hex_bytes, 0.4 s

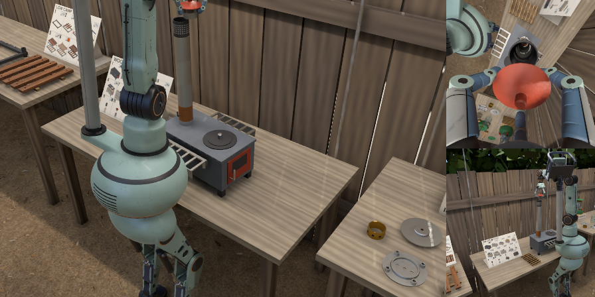R -121 553 1648, -3 100 -4, 67 5 74, 62, tips 0 -44 146, 31 18 145, -32 18 145. Base. Camera 1902, 0 58 81, 100 0 0

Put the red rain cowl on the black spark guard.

8477DA814800800800ABF800800800800800800800800800800800800
